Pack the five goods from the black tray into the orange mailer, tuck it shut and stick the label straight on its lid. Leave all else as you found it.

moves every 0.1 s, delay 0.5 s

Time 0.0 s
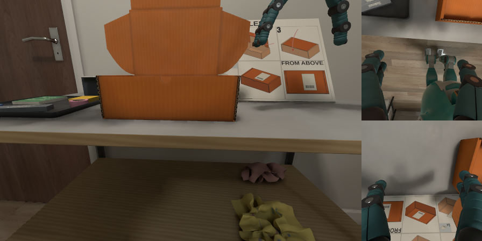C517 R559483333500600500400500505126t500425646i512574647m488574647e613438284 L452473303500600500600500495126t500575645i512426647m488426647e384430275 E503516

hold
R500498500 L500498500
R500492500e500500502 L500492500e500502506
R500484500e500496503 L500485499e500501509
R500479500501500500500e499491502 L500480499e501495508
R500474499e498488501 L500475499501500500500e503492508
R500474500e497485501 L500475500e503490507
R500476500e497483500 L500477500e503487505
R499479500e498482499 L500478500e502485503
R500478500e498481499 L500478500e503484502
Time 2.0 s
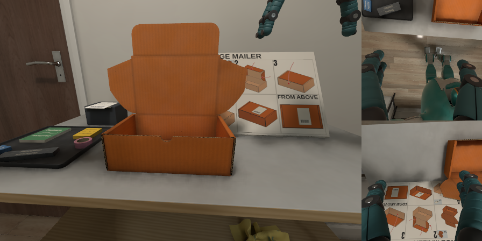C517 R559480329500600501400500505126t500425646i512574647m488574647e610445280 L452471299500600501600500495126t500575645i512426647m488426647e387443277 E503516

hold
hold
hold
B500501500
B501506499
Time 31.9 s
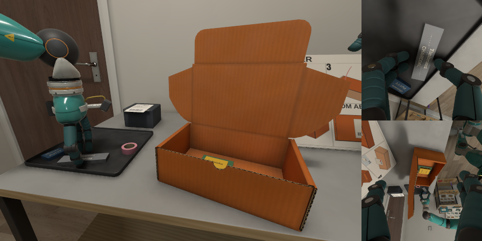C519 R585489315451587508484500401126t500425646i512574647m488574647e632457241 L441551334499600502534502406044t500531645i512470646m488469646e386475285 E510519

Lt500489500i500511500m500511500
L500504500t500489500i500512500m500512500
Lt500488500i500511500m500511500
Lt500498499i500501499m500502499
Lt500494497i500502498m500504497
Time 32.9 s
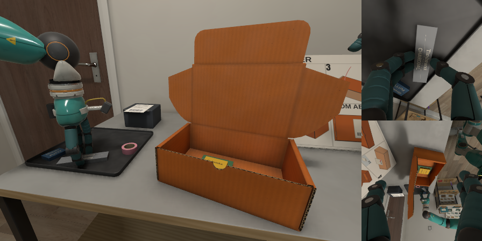C519 R586490315451586508484500401126t500425646i512574647m488574647e632457241 L441552334500600501534501406027t500523646i512480647m488479648e386476286 E510519

L499490500500499500500
L501479500500498500500
L504468498500494500500
L510462495499490500500
L524466490499487499500
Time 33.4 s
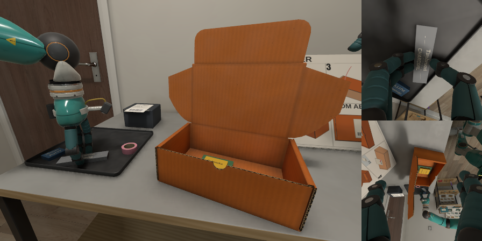C519 R585489315451587508484500401126t500425646i512574647m488574647e632457241 L441552334500600501534501406026t500522644i512480646m488479646e386476286 E510519

L537475483499485499500
L544480480499484500500
L546482480500484501500e524497519
L548486482500486501500e531498522
L550490485500487500500
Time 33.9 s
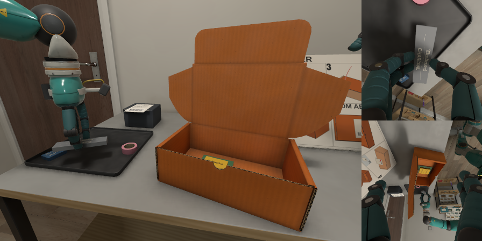C519 R585489315451587508484500401126t500425646i512574647m488574647e632457241 L443539333499600501542501409026t500522644i512480646m488479646e386470285 E510519

L551495487500488500500
L552497490500490500500
L552499492500491500500
L552500493501492500500
L553501493501493500500
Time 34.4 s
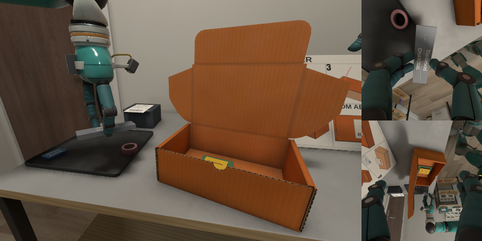C519 R585490315451587508484500401126t500425646i512574647m488574647e632457241 L466528323499600500566501425026t500522644i512480646m488479646e397469294 E510519

L553501493501492500500
L552501493501492500500
L552501493501492500500
L552502493500492500500
L549506494500493500500
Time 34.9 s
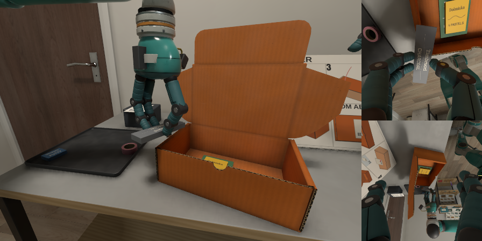C519 R585490315451587508484500401126t500425646i512574647m488574647e632457241 L495526317499600500579501439026t500522644i512480646m488479646e422472306 E510519

L537519496501495499500
L523532498501497499500
L510540500
L503541501
L500533501
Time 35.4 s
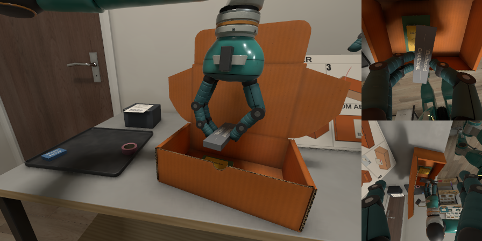C519 R585490315451587508484500401126t500425646i512574647m488574647e632457241 L524527313498600500588502452026t500522644i512480646m488479646e451473308 E510519

L499524501
L499517500
L500511500501500500500
L500506500
hold
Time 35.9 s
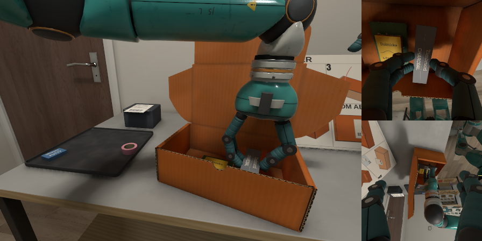C519 R585490315451587508484500401126t500425646i512574647m488574647e632457241 L536544312498600500590502457026t500522644i512480646m488479646e463482305 E510519

hold
Lt500496499i500504499m500504499
L500500500t500499500i500501500m500501500
Lt500502500i500498500m500499500
L500497500t500503500i500497500m500497500
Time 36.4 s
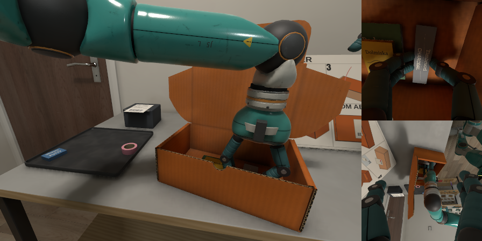C519 R585490315451587508484500401126t500425646i512574647m488574647e632457241 L536552313498600501590502456025t500522644i512480646m488479646e463486304 E510519

L500486500t500504500i500496500m500496500
L499474500t500508500i500491500m500492500
L498462499t500511501i500488500m500489500
L495455500499501500500i500490500
L481462507499505500500m500494500
L467474513499509500500i500497500
L457486518499512500500t500501500
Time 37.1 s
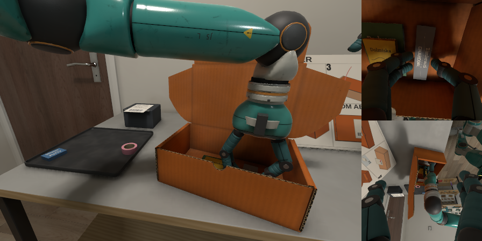C519 R585490315451587508484500401126t500425646i512574647m488574647e632457241 L535548313498600501590502457033t500526645i512476647m488475647e463485304 E510519

L452495520499513500500t500501500
L451498520499513500500
L452498520499514500500
L452497521499514500500
L451498521499514500500
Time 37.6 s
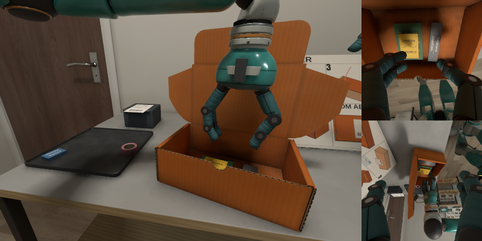C519 R586490315450586508484500401126t500425646i512574647m488574647e632457241 L525530316499600501585501448054t500536646i512465647m488465647e454474307 E510519

L451498520500514500500
L452499520500514500500
L459502520499515500500
L466507518499517500500
L475511516500518500500
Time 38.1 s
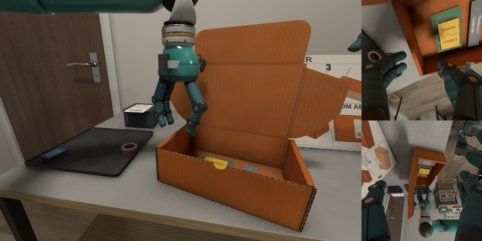C519 R586490315450586508484500401126t500425646i512574647m488574647e632457241 L501528326500600500571501429055t500536646i512465647m488465647e429472307 E510519

L481514515501518501500
L485515514501518501500
L487515513501518500500
L489515511500517500500
L491512509500515501500
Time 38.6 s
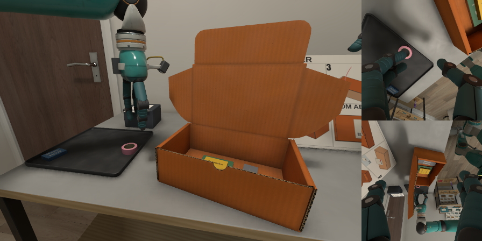C519 R586490315450586508484500401126t500425646i512574647m488574647e632457241 L475530338500600500544500410055t500536646i512465647m488465647e411471302 E510519

L495507506501509500500
L499503502
hold
hold
L501508500
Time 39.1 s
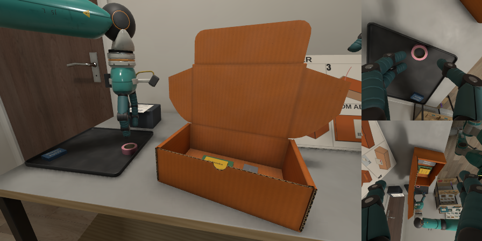C519 R586490315451587508484500401126t500425646i512574647m488574647e632457241 L468537345500600501515501401055t500536646i512465647m488465647e408474300 E510519

L501517500
L501521499
L500520500
L500517500
L501513500
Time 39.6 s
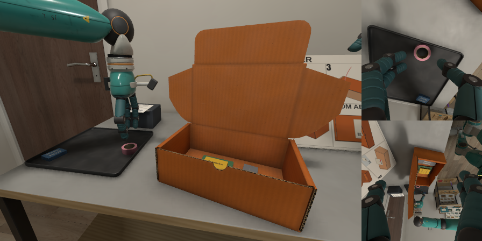C519 R585490315451587508484500401126t500425646i512574647m488574647e632457241 L467539346500600502507502400055t500536646i512465647m488465647e407475300 E510519

L500511500
L500509500
L500505500
hold
hold
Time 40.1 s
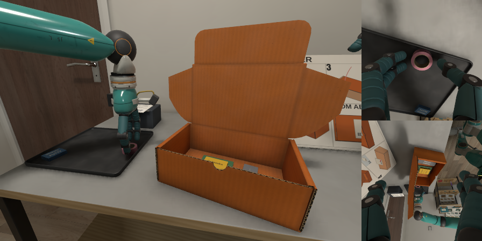C519 R585490315451587508484500401126t500425646i512574647m488574647e632457241 L468550346500600502508502400055t500536646i512465647m488465647e409480300 E510519

Lt500492500i500508500m500508500
L500503500t500488500i500512500m500512500
Lt500488500i500512500m500512500
L499504501t500488500i500511500m500511500
Lt500500499i500505500m500501500
L499503501t500498499i500501499m500502499
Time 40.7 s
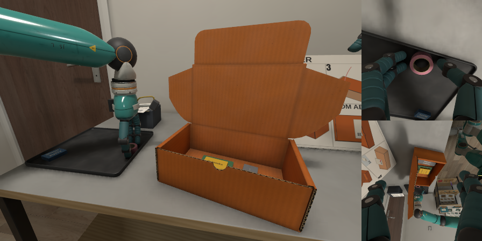C519 R586490315451587508484500401126t500425646i512574647m488574647e632457241 L468552346500600502508502400055t500536645i512465647m488465647e409482300 E510519

Lt500493498i500502499m500505498
L499500500t500488497i500505498m500508498
L499491500500499501500t500487497i500506498m500509498
L500480500500497501500
L502468499500492500500m500510497
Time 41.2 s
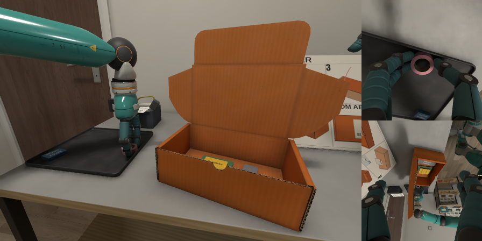C519 R586490315451587508484500401126t500425646i512574647m488574647e632457241 L468552346501600501508501400035t500529646i512479647m488475647e409482300 E510519

L503463497499488499500
L506467493499485500500
L509476490499482500500
L512481488500481500500
L513484487500481500500e503490502
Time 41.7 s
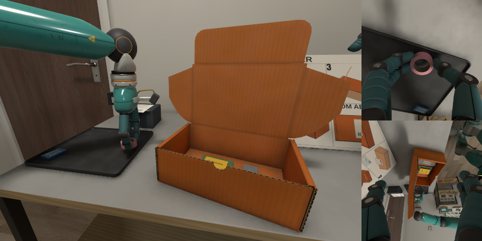C519 R585490315451587508484500401126t500425646i512574647m488574647e632457241 L468546346499600501511501401033t500527645i512479646m488475647e409480300 E510519

L516485486500482500500
L520488486500482500500
L529491484500482500500
L537495482500482501500
L545498481500483501500
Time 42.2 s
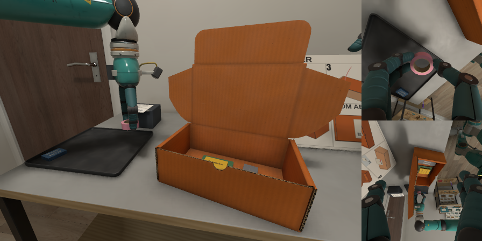C519 R586490315451587508484500401126t500425646i512574647m488574647e632457241 L471532342500600500539500408033t500527645i512479646m488475647e409473301 E510519

L549501481500484500500
L550501480501484500500
L549502480501484500500
L546508482501485500500
L540517485501488500500
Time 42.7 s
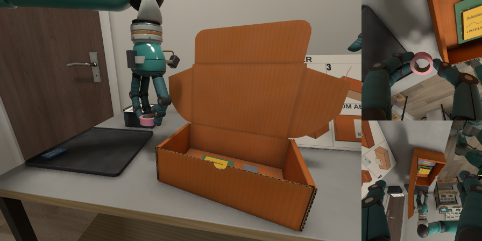C519 R585489315451587508484500401126t500425646i512574647m488574647e632457241 L488526332499600500570501429033t500527645i512479646m488475647e417470304 E510519

L525529491500492500500
L511537497
L503534501
L500525501
L500517501501500500500
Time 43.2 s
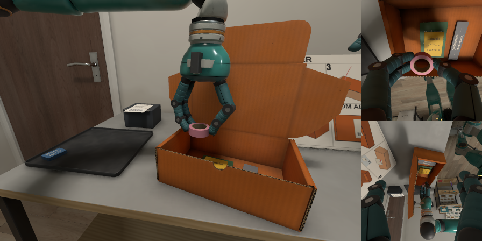C519 R585489315451587508484500401126t500425646i512574647m488574647e632457241 L512528323499600501587502450033t500527645i512479646m488475647e439472308 E510519

L500512500
L500506500
hold
hold
hold
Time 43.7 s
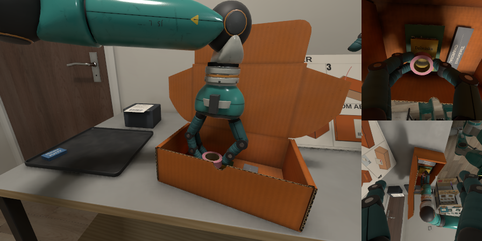C519 R585489315451587508484500401126t500425646i512574647m488574647e632457241 L519545320498600500590502457033t500527645i512479646m488475647e447481307 E510519

hold
L499501500
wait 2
Lt500492498i500504499m500508498
L500500500t500497500i500501500m500503500
Lt500501500i500499500m500499500
L500497500t500502500i500498500m500498500
L500487499t500503500i500497500m500497500
L499476499t500504500i500496500m500496500
L494466499500497500500t500508500i500489500m500492500
L487463498500494500500t500505500i500490500
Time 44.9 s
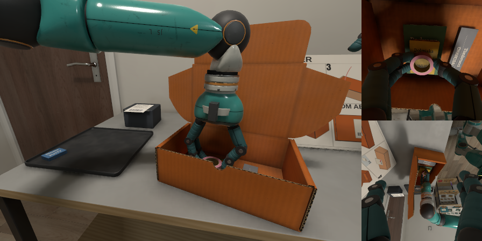C519 R586490315451587508484500401126t500425646i512574647m488574647e632457241 L519547321498600501590502457034t500528645i512478646m488474647e447483307 E510519

L477472498500489499500t500503500i500492500
L468486498500485499500t500501500
L464494498499483500500
L464497498499482500500
L464498498500482500500
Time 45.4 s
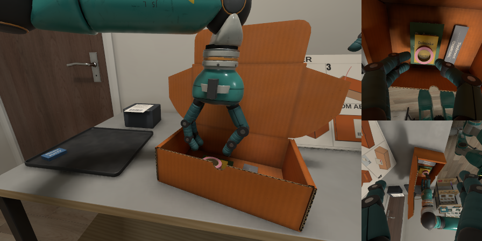C519 R585489315450586508484500401126t500425646i512574647m488574647e632457241 L517535320498600501591502459048t500534645i512471646m488468647e445478308 E510519

L464498498500482500500
L463498499500482500500
L463499499500483500500
L463499500499483500500
L463499501499482500500
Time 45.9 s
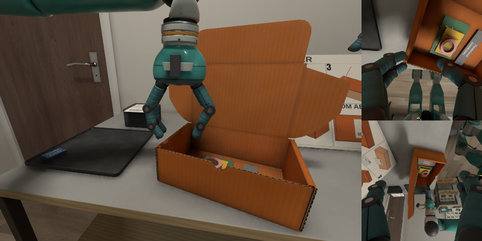C519 R586490315450586508484500401126t500425646i512574647m488574647e632457241 L501529319499600500599501485054t500536645i512465646m488465647e428474307 E510519

L463500503500482500500e469492484
L463502505500483500500e471491483
L462504507500483500500
L461504510500482500500
L460506513499482501500
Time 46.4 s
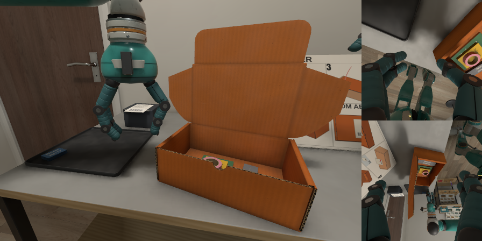C519 R586490315450586508484500401126t500425646i512574647m488574647e632457241 L481528318500600500598500519054t500536645i512465646m488465647e408472301 E510519

L460508516500483501500
L460509517500483500500
L459510518500482500500
L459510519500482501500
L459510520500483501500
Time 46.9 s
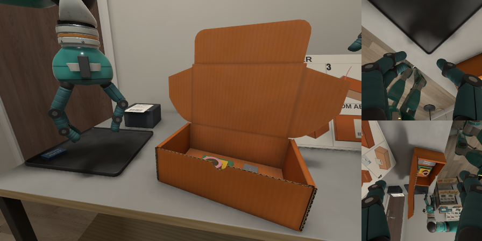C519 R586489315450586508484500401126t500425646i512574647m488574647e632457241 L460529321500600500586500551054t500536645i512465646m488465647e392468290 E510519

L460509519500483500500
L462509518500484500500
L471507514500487501500
L480505510500491501500
L490502505
